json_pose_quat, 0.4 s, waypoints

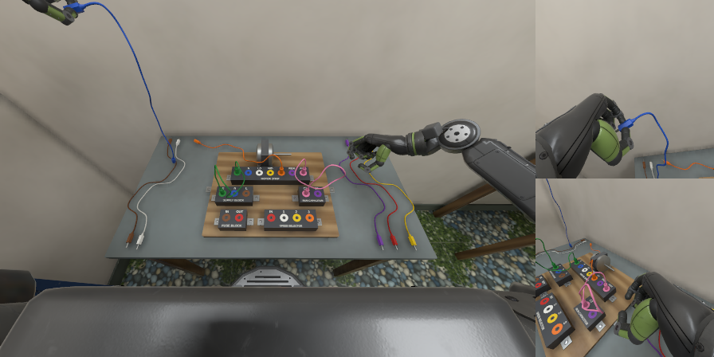R 434 -259 152, -25 54 -81, 91 42 0, 12, tips 17 28 107, 17 66 108, 7 43 74, -10 40 66, -21 39 59. L 558 375 462, 37 -25 -90, -92 -25 -31, 0, tips 19 -36 105, 19 -57 107, 6 -45 63, -10 -43 56, -22 -42 51. Base. Head 0 56. Camera 93 0 583, 56 0 -83, 0 -100 0
{"right": {"position": [0.434, -0.259, 0.152], "rotation": [0.263, -0.512, -0.800, -0.167], "gripper": 0.012, "thumb": [0.017, 0.028, 0.107], "index": [0.017, 0.066, 0.108], "middle": [0.007, 0.043, 0.074], "ring": [-0.010, 0.040, 0.066], "little": [-0.021, 0.039, 0.059]}, "left": {"position": [0.558, 0.375, 0.462], "rotation": [0.017, -0.757, 0.612, -0.228], "gripper": 0.000, "thumb": [0.019, -0.036, 0.105], "index": [0.019, -0.057, 0.107], "middle": [0.006, -0.045, 0.063], "ring": [-0.010, -0.043, 0.056], "little": [-0.022, -0.042, 0.051]}, "base": [0.000, 0.000, 0.000], "head": [0.002, 0.979]}

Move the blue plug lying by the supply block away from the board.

{"right": {"gripper": 0.011, "index": [0.018, 0.065, 0.108], "middle": [0.006, 0.043, 0.074], "ring": [-0.010, 0.041, 0.066]}, "left": {"position": [0.514, 0.282, 0.341], "rotation": [0.011, -0.833, 0.530, -0.155], "thumb": [0.022, -0.059, 0.090], "index": [0.024, -0.035, 0.091], "ring": [-0.010, -0.044, 0.056]}, "head": [0.002, 0.976]}
